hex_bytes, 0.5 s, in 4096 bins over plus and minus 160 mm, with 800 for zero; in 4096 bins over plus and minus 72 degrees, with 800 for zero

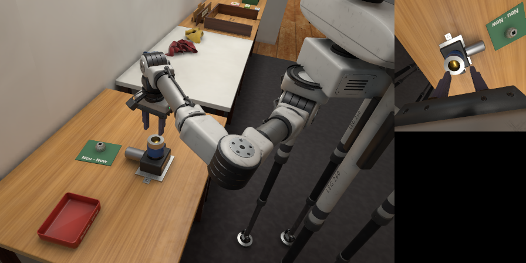R -86 557 684, -1 100 0, -90 -1 43, 45. Base. Camera 718, 6 63 77, 99 -10 0

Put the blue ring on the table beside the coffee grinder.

8667688427FE7FF8EB4B4800800800
